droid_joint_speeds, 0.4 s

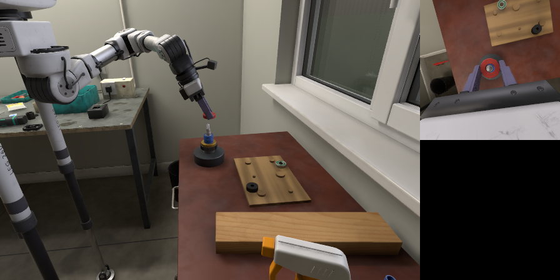R joints -63 105 81 129 97 76 -68, 701 -29 184, 44 -2 -90, -4 -100 0, 40. Torso joints 613. Base. Camera 616 -787 450, 10 90 -43, 99 -13 -3

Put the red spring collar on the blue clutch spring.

[-0.05, -0.04, 0.06, 0.06, 0.07, -0.03, -0.01, 0.99, 0.000, 0.000, 0.000, 0.000]
